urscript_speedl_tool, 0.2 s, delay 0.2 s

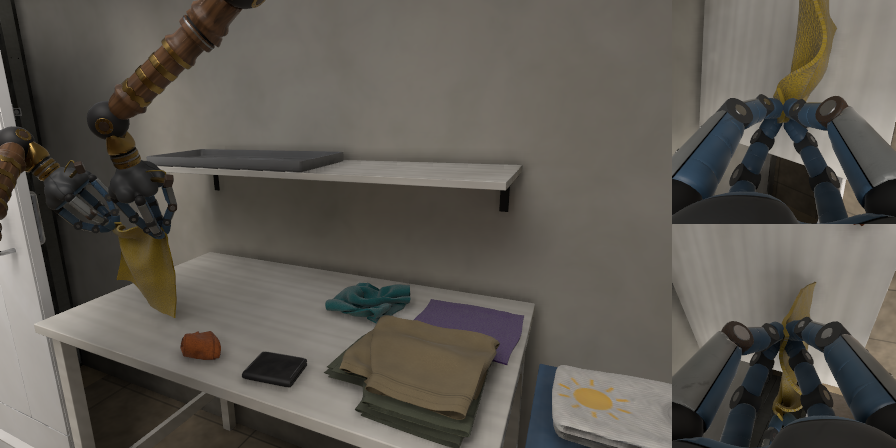R -447 278 1077, 15 94 31, -94 23 -26, 1, tips 0 -12 180, 14 1 181, 3 9 182, -13 -5 181. L -615 280 1167, 60 78 19, 30 0 -95, 6, tips 0 11 179, 12 -2 179, 2 -14 181, -15 -2 177. Base. Camera 545, -1 25 97, 100 3 0

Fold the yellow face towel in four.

speedl(in_tool([0.002, -0.028, 0.006, 0.00, 0.00, 0.00]), a=5) # right
rq_move(255) # right
set_thumb([0.000, 0.000, 0.000]) # right
set_index([0.000, 0.000, 0.000]) # right
set_middle([0.000, 0.000, 0.000]) # right
set_ring([0.000, 0.000, 0.000]) # right
speedl(in_tool([0.022, 0.002, 0.018, 0.00, 0.00, 0.00]), a=5) # left
rq_move(255) # left
set_thumb([0.000, 0.000, 0.000]) # left
set_index([0.000, 0.000, 0.000]) # left
set_middle([0.000, 0.000, 0.000]) # left
set_ring([0.000, 0.000, 0.000]) # left
set_base([-0.015, 0.019, 0.00])
